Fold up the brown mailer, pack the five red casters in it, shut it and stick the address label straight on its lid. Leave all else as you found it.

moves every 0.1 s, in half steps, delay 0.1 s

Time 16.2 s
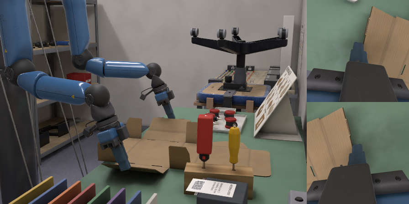C513 R478611506535593486463500407000e388545552 L520611647537593493482500402000e419545657

R509448536525506493500 L488448465473494508500
R515442548530500492500 L486444451469500510500
R517442559533500492500 L483444441469500510500
R520448568531500490500 L481448430470500508500
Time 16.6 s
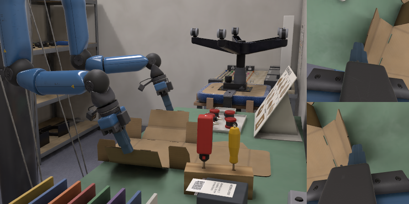C513 R481599516540592504461521410000e387545552 L517599638532592475485479403000e418545657

R523458578527500492500 L480456422473500508500
R524468583516500494500 L479466416484500506500
R523474585 L477476415
R523486585499500502500 L475486414501502498500
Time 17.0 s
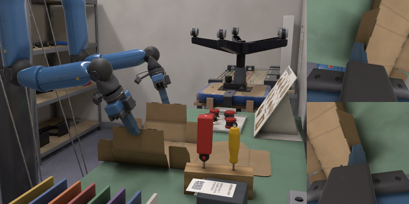C513 R486591534544589515462533414000e386545553 L512591620528589464486467407000e417545657

R524494583493500503500 L476494417507502497500
R524502581492500501500 L476502419507500497500
R522508572494498501500 L481510427507500497500
R517512559496498502500 L484514440506500499500
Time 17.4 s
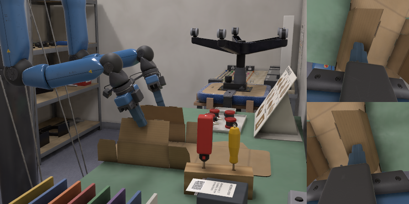C513 R491591551542590510461528412000e387545554 L506591603530590470485473405000e418545656

R513512541494498501500 L488510457504502498500
R500496500494492498500 L500494500504508498500
R489476460494484498500 L511478540505516496500
R482460436488478499500 L518460564509524491500
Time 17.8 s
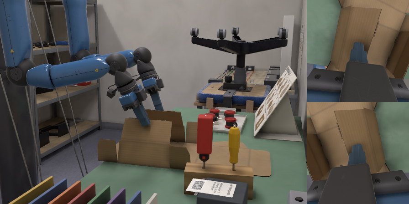C513 R492591553542591508465524409000e388545554 L506591600530591471481476405000e419545655

R479452429483472500540 L519452570513528489540
R487462446483466500540 L509462553515530489540
R495482472484464501540 L495480531516530487540
R502504497489464502540 L480502508516532487540
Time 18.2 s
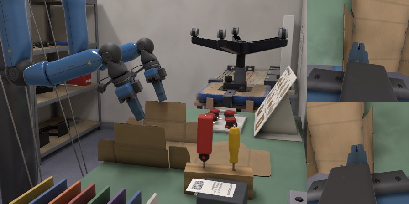C513 R489583541540591507487513402009e388545553 L509583613532591473459488410009e417545657

R506518512493464503540 L466518488514532488540
R507524517493464503540 L459524481514532488536
R506524519492464504540 L458526483514532488500
R507524522492464504533 L460526484514532488500
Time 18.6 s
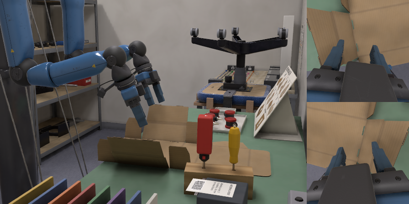C513 R490587543535593512515507401066e391545553 L501587611534591475438502422066e411545659

R508526520493464503500 L459526481512532486500
R506526519495464504500 L459526481512532486500
R506524519495464504500 L459526481514532488500
R506524519493464503500 L459526481514530488500
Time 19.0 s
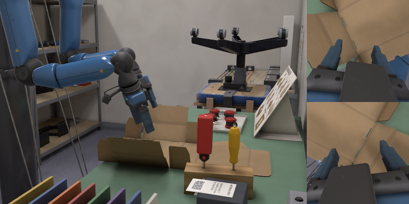C513 R492593548529594516542503409092e396545552 L492593607538589475421517441067e404544665

R509524519493464503500 L459526481511530488500
R507524517495464504500 L458526483511532488500
R506526519495464504500 L461526482514532488500
R506526519493462503500 L461526482514532488500
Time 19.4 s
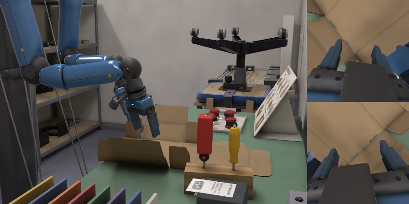C513 R493599552521596519565501424092e401544552 L483599603540588475412530463067e400543670

R506524519493462503500 L459524481511532488500
R507524517495464504500 L458526480511532488500
R507526517494464505500 L459526481514532488500
R507524517493464503500 L459524481514532488500
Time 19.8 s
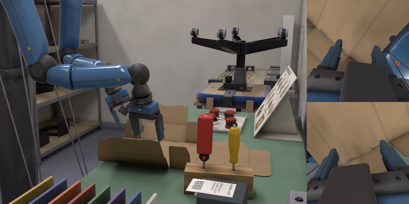C513 R495605557511597519586500449092e409542552 L473605598543586473410543492067e401542677

R506524516493466503500 L461526482513532489500
R505520513493470503500 L466522486510526490500
R505514511496478502500 L474516489507520493500
R501508506499488502500 L486508492504512498500
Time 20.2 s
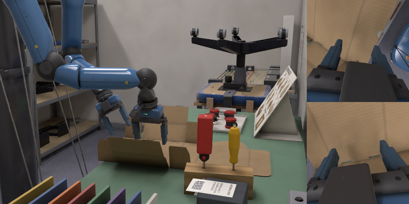C513 R496609559506598517595500469092e413541553 L466610595544585472414549512067e403542680

L495502497
L498498499500500500500
hold
L500500500
